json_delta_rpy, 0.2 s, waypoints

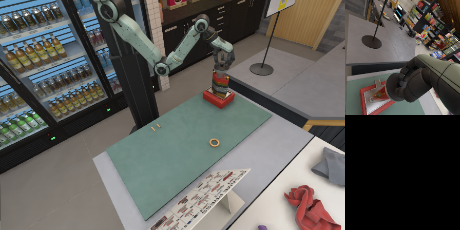R 334 536 1137, 1 0 -100, 43 90 0, 31, tips 20 30 149, 31 81 150, 8 81 150, -14 51 75. Base. Camera 1157 55 1685, -68 12 -72, 27 96 -10

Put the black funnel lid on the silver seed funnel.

{"arm": {"position": {"x": 0.0, "y": 0.1, "z": 1.4}, "grip": 0.26, "thumb": {"thumb_x": 0.0, "thumb_y": 0.8, "thumb_z": 0.0}, "index": {"index_x": -0.5, "index_y": 0.0, "index_z": 0.3}, "middle": {"middle_x": 0.0, "middle_y": 0.9, "middle_z": 0.0}, "ring": {"ring_x": 0.9, "ring_y": -1.3, "ring_z": 3.8}}}
